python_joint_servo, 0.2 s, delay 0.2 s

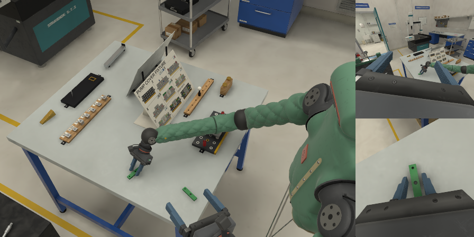R joints 30 30 -34 85 -121 63 -32, 878 -190 19, 35 50 -79, 82 -57 0, 36. L joints 30 45 22 142 -89 71 -8, 527 308 692, 65 -76 -7, -74 -61 -30, 110. Torso joints 887. Base. Camera 468 743 1491, 12 -66 -74, -99 -15 -3
right.servo_j([0.529, 0.524, -0.589, 1.489, -2.105, 1.105, -0.565])
right.gripper.move(0.036)
left.servo_j([0.522, 0.782, 0.391, 2.480, -1.555, 1.246, -0.144])
left.gripper.move(0.110)
torso.move(0.887)
base.move(0.000, 0.000, 0.000)

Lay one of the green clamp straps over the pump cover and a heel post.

right.servo_j([0.532, 0.524, -0.591, 1.484, -2.099, 1.107, -0.576])
right.gripper.move(0.000)
